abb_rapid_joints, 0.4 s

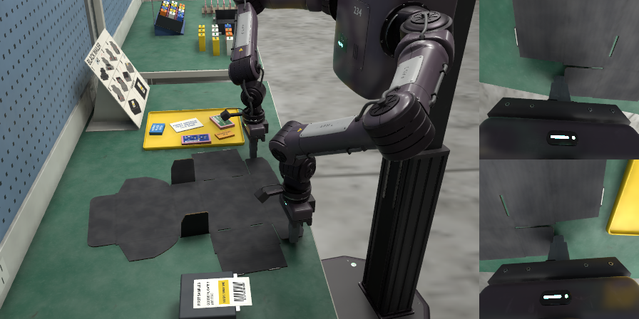R joints 81 49 -122 116 -57 -22 -26, 331 -199 21, 0 -1 -100, -1 -100 1, 0. L joints 75 54 -114 115 -61 -23 -33, 337 217 21, 0 1 -100, -1 -100 -1, 0. Torso joints 794. Base. Camera 674 1089 806, -19 -83 -52, -97 23 -1
T_ROB_R: MoveAbsJ [81.3,48.8,-121.7,116.4,-57.2,-21.7,-26.5], vmax, fine, tool0;
T_ROB_R: g_MoveTo 0.0;
T_ROB_L: MoveAbsJ [75.4,53.8,-113.7,115.2,-60.9,-22.9,-33.3], vmax, fine, tool0;
T_ROB_L: g_MoveTo 0.0;
Set_torso [794.0];
Set_base [0.0,0.0,0.0];

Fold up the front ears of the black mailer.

T_ROB_R: MoveAbsJ [83.2,56.2,-120.1,120.6,-53.4,-17.5,-31.7], vmax, fine, tool0;
T_ROB_L: MoveAbsJ [78.3,60.3,-113.4,119.3,-56.8,-17.1,-37.7], vmax, fine, tool0;
